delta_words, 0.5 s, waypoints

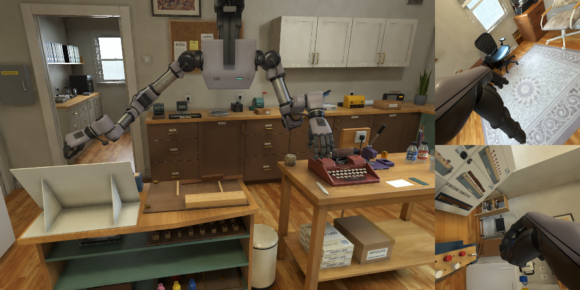R -710 417 1173, -58 78 21, -56 -20 -80, 3, tips 13 35 124, 22 60 125, 5 45 63, -12 43 56, -28 40 51. L 402 353 1030, 0 100 0, 2 0 100, 96, tips 15 12 123, 26 -105 124, 5 -106 125, -16 -106 122, -40 -102 103. Base. Camera 1478, 0 30 95, 100 1 0

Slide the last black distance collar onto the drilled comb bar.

R left 31 down 64 away 9 cw 4 close 3t503511496i499488496m500500500r500500500l500500500 L right 0t500500500 B500500500
